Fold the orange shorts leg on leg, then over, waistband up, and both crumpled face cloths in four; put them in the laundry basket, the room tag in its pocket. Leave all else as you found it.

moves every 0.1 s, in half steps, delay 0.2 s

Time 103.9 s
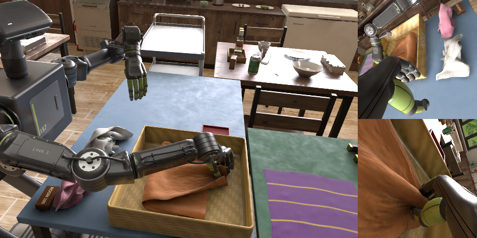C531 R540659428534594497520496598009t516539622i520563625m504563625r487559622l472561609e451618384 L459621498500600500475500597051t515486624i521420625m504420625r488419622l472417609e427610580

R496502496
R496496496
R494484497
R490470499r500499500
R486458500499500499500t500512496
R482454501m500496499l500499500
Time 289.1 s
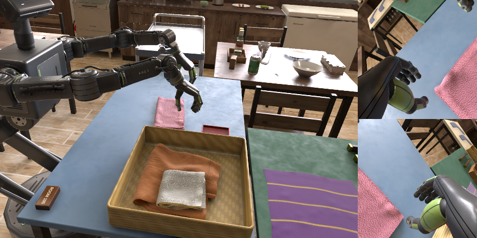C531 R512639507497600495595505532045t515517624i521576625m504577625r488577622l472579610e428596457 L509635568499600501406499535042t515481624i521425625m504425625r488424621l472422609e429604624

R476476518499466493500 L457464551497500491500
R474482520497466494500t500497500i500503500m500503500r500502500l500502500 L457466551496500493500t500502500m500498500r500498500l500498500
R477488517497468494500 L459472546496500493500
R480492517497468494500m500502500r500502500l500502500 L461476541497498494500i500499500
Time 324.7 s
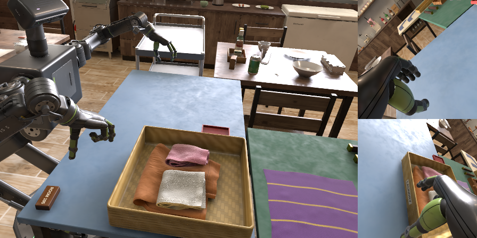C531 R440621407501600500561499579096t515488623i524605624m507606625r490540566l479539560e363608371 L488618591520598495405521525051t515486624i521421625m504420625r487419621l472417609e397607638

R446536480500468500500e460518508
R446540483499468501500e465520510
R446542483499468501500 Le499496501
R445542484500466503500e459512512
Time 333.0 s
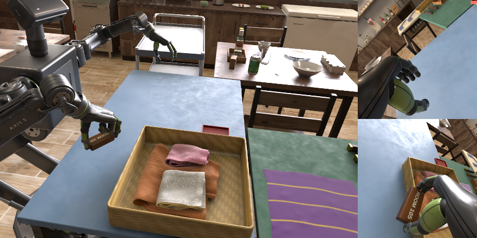C531 R449622423500600500571500570075t515503625i524593625m506594626r490542556l478542551e378604371 L488618591520598495405521525051t515486624i521421625m504420625r487419621l472417609e397607638

R568492546500528497500
R568494546500526500500
R568496546500526500500
R569496547500526500500
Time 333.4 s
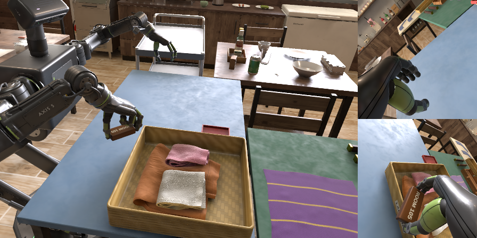C531 R464621433500600500584500555075t515503625i524593625m506594626r490542556l478542551e393599374 L488618591520598495405521525051t515486624i521421625m504420625r487419621l472417609e397607638

R569494547500526497500
R569496547500526497500
R569496544501526499500e569470544
R569496542500526500500
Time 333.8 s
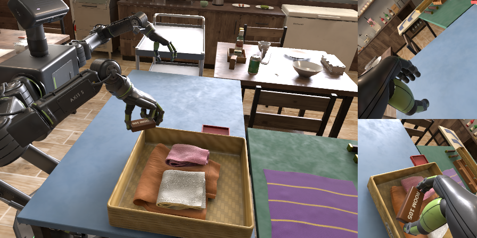C531 R479620444500600500593500538075t515503625i524593625m506594626r490542556l478542551e410594382 L488619591520598495405521525051t515486624i521421625m504420625r487419621l472417609e397607638

R568496540499526499500
R565498537500524497500
R566500533501520499500
R568504532500516500500
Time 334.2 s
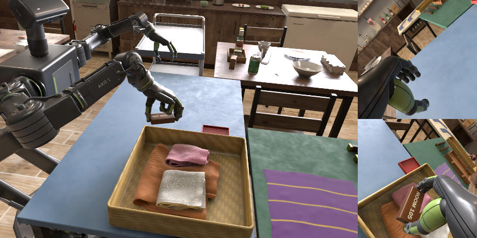C531 R494620453500600500598500519075t515503625i524593625m506594626r490542556l478542551e423589393 L488619591520598495405521525051t515486624i521421625m504420625r487419621l472417609e397607638

R568508532500516500500
R568512532500514497500
R566514530500514497500
R568516529501514499500e540496564
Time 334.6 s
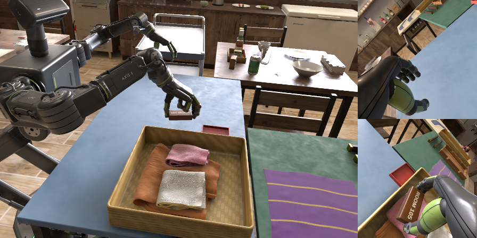C531 R509621461499600500600501506075t515503625i524593625m506594626r490542556l478542551e435588405 L488619591520598495405521525051t515486624i521421625m504420625r487419621l472417609e397607638

R568518529501516499500e539500568
R569520527500516497500
R568522526499514499500
R562520523500512500500
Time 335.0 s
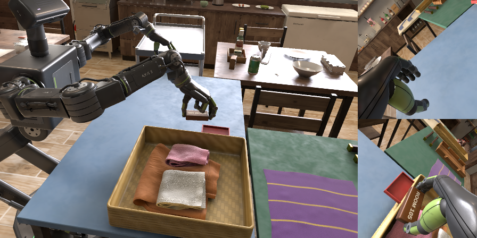C531 R524626467500600500600500495075t515503625i524593625m506594626r490542556l478542551e443589420 L488619591520598495405521525051t515486624i521421625m504420625r487419621l472417609e397607638

R552518519501510499500
R537512512500508497500
R520506506500506497500
R507500501
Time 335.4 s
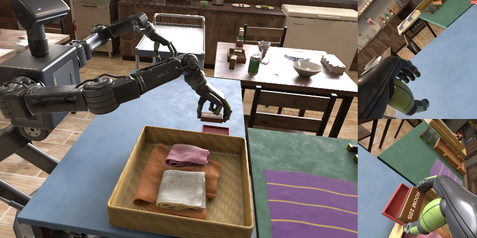C531 R537630472499600500599501487075t515503625i524593625m506594626r490542556l478542551e449592435 L488619591520598495405521525051t515486624i521421625m504420625r487419621l472417609e397607638

R501498499
hold
hold
hold
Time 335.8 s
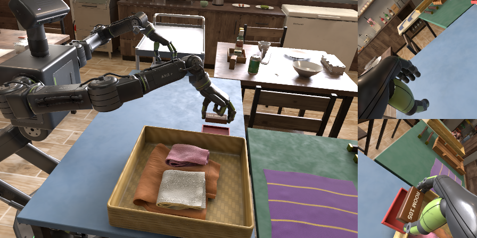C531 R539631473500600500599500485075t515503625i524593625m506594626r490542556l478542551e449593436 L488619591520598495405521525051t515486624i521421625m504420625r487419621l472417609e397607638

hold
R497496497
R494496497
R494496497
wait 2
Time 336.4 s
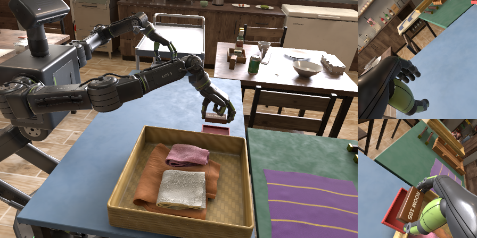C531 R538631473500600500599500485075t515503625i524593625m506594626r490542556l478542551e449592436 L488619591520598495405521525051t515486624i521421625m504420625r487419621l472417609e397607638

R499500499
R500504497
R500510497500502500500
R501514499500504500500
R503518497500504500500
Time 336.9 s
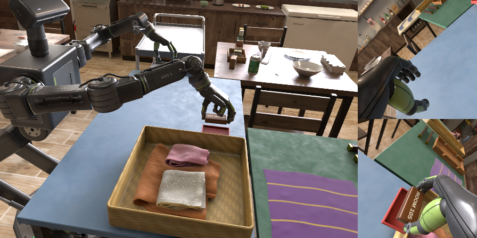C531 R539632473500600500599500484075t515503625i524593625m506594626r490542556l478542551e449593436 L488619591520598495405521525051t515486624i521421625m504420625r487419621l472417609e397607638

R503522497500504500500
R500524497500504500500
R499522499
R499520499
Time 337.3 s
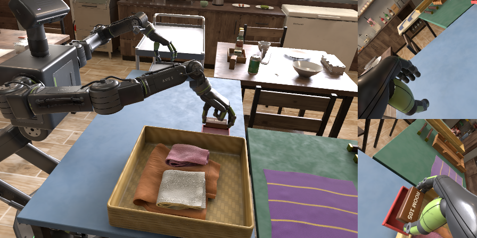C531 R539637473500600500598500481075t515503625i524593625m506594626r490542556l478542551e450596437 L488619591520598495405521525051t515486624i521421625m504420625r487419621l472417609e397607638

R497518500
R497512500
R499504499
R497500497
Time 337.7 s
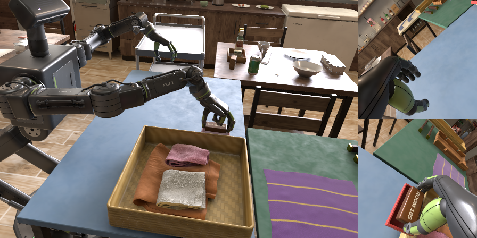C531 R539641473500600500598500481075t515503625i524593625m506594626r490542556l478542551e450598436 L488619591520598495405521525051t515486624i521421625m504420625r487419621l472417609e397607638

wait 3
R499498499
hold
Rt500508501i500496501m500496500
Rt499500500i500499500m500499500
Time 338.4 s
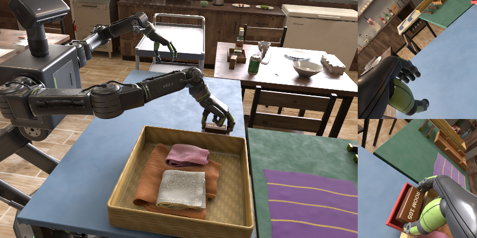C531 R539642473500600500598500481075t515503625i524593625m506594626r490542556l478542551e450598436 L488619591520598495405521525051t515486624i521421625m504420625r487419621l472417609e397607638

Rt500498500i500502500m500502500
Rt500497500i500505500m500505500
Rt500497500i500504500m500504500
Rt500497500r500499501l500499501
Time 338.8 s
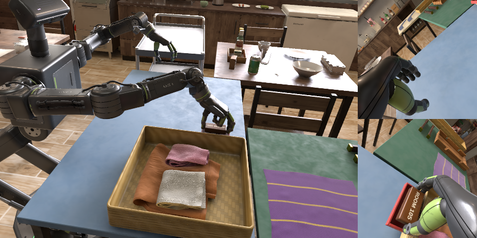C531 R539642473500600500598500481081t515501625i524596626m506596626r490542556l478542551e450598436 L488619591520598495405521525051t515486624i521421625m504420625r487419621l472417609e397607638

Rt500494500i500503500m500504500r501497503l500500503
Rt500494500r500498506l500499504
Rl501497504
Rr500500503l501498505
Rt500496499i500503499m500503499r500500502
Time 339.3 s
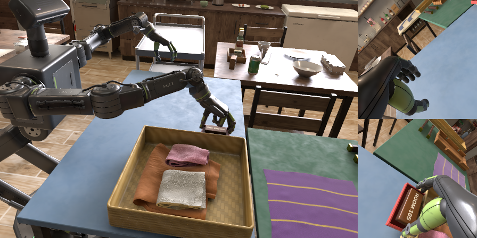C531 R539642473500600500598500481093t515494625i524601626m507601626r490540560l478541554e450598436 L488619591520598495405521525051t515486624i521421625m504420625r487419621l472417609e397607638

R499496499r500500502e499490504
R499490499m500502500r500500502l500500502e499488504
R497482497r500500502
R496472499t501499500i500501500m500502501r500500502
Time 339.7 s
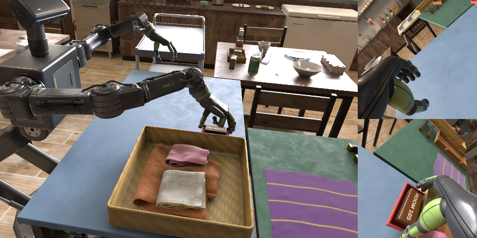C531 R540642473500600500598500481096t515490624i524604625m507604625r490540563l478539558e450597436 L488619591520598495405521525051t515486624i521421625m504420625r487419621l472417609e397607638

R493454499m500501500
R490442499t500499500i500501500m500501500
R484438496t500499500
R473442493500500497500m500501500
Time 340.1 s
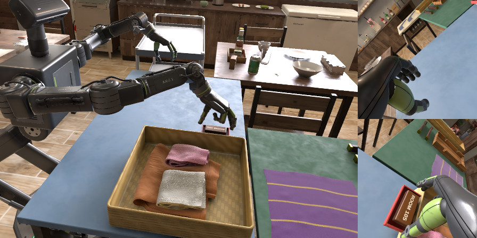C531 R539634473500600500598500481096t515489623i524605624m507606626r490540565l478539560e449593437 L488619591520598495405521525051t515486624i521421625m504420625r487419621l472417609e397607638

R458446486499500496500
R444450477499500496500
R432454474500500497500e467464435
R428458473500500497500e464468435
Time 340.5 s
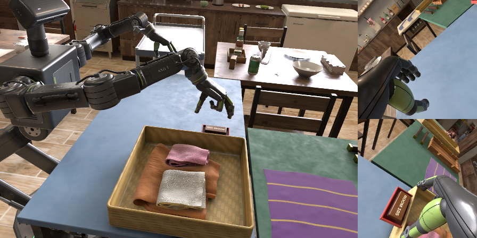C531 R533623471502600499598498481096t515488623i524605624m507606626r490540566l478539560e446587428 L488619591520598495405521525051t515486624i521421625m504420625r487419621l472417609e397607638

R427460471500500497500
R431466473
R434470473499500499500
R435472474
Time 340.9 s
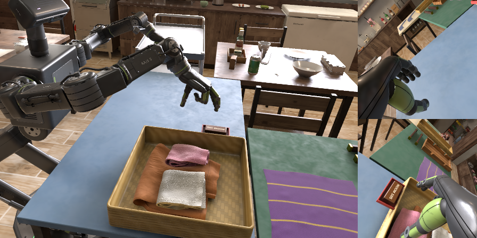C531 R518614465505600499598495481096t515488623i524605624m507606626r490540566l478539560e438581414 L488619591520598495405521525051t515486624i521421625m504420625r487419621l472417609e397607638

R435472474500500500500
R435474471e459486459
R434474470500498500500
R432476471
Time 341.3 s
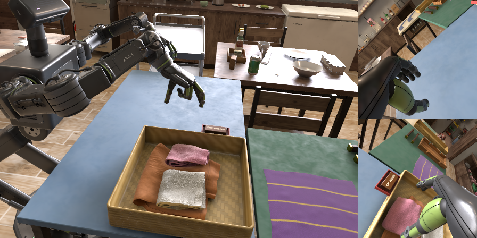C531 R504608460506600499598493481096t515488623i524605624m507606626r490540566l478539560e430579404 L488619591520598495405521525051t515486624i521421625m504420625r487419621l472417609e397607638

R432476471500500497500
R432480468
R431482467
R432486468
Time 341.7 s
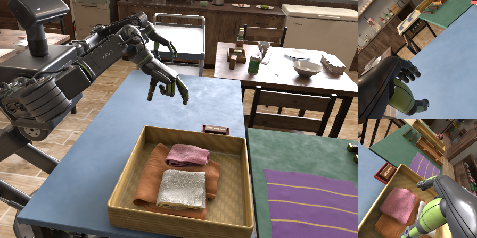C531 R490604453508600499598491482096t515488623i524605624m507606626r490540566l478539560e421578395 L488619591520598495405521525051t515486624i521421625m504420625r487419621l472417609e397607638

R439490473500500500500
R454494478e465500476
R469496483
R483498491
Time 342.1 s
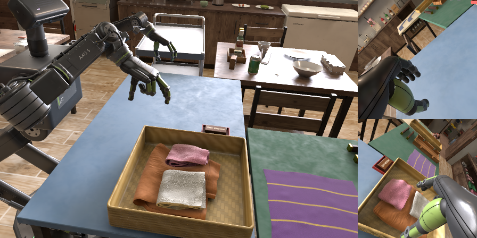C531 R477601447509600499598491481096t515488623i524605624m507606626r490540566l478539560e412579388 L488618591520598495405521525051t515486624i521421625m504420625r487419621l472417609e397607638

R493500496
hold
hold
hold
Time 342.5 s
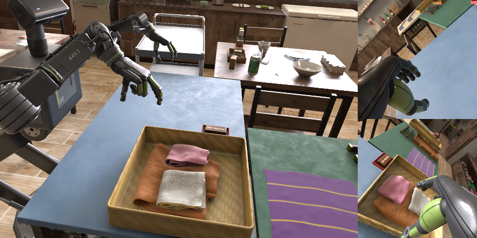C531 R474601446509600499598491481096t515488623i524605624m507606626r490540566l478539560e410579387 L488619591520598495405521525051t515486624i521421625m504420625r487419621l472417609e397607638

hold
hold
R501500499
hold
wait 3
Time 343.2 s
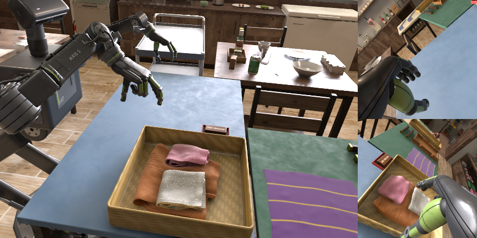C531 R474601446508600499598491481096t515488623i524605624m507606626r490540566l478539560e410579387 L488619591520598495405521525051t515486624i521421625m504420625r487419621l472417609e397607638

hold
hold
hold
hold
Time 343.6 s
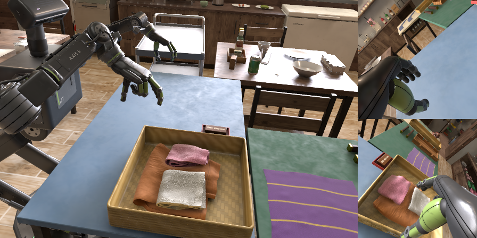C531 R474601446508600499598491481096t515488623i524605624m507606626r490540566l478539560e410579387 L488619591520598495405521525051t515486624i521421625m504420625r487419621l472417609e397607638

hold
hold
hold
hold
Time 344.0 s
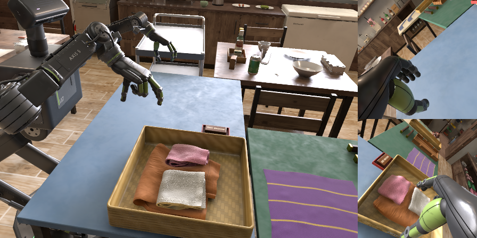C531 R474601446508600499598491482096t515488623i524605624m507606626r490540566l478539560e410579387 L488619591520598495405521525051t515486624i521421625m504420625r487419621l472417609e397607638

done
